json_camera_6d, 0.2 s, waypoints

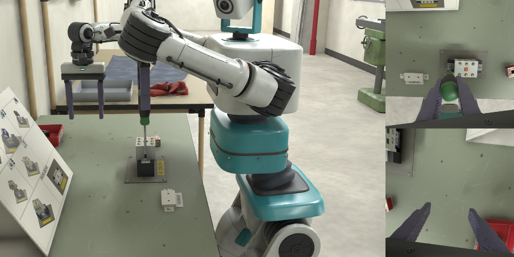R -339 -44 1446, -1 95 31, -100 2 -8, 82. L -133 -67 1239, -1 95 31, -25 -30 92, 29. Base. Camera 538, 1 -95 -31
{"right": {"position": [-0.339, -0.044, 1.446], "rotation": [0.081, 0.309, -0.948, -0.997, 0.018, -0.079], "gripper": 0.082}, "left": {"position": [-0.133, -0.067, 1.239], "rotation": [-0.968, 0.072, -0.241, -0.252, -0.298, 0.921], "gripper": 0.029}, "base": [0.000, 0.000, 0.000]}

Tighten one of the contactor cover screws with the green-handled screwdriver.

{"right": {"position": [-0.340, -0.043, 1.447], "rotation": [0.080, 0.307, -0.948, -0.997, 0.019, -0.079], "gripper": 0.082}, "left": {"position": [-0.132, -0.064, 1.239], "rotation": [-0.978, -0.064, 0.196, 0.206, -0.300, 0.931], "gripper": 0.019}, "base": [0.000, 0.000, 0.000]}
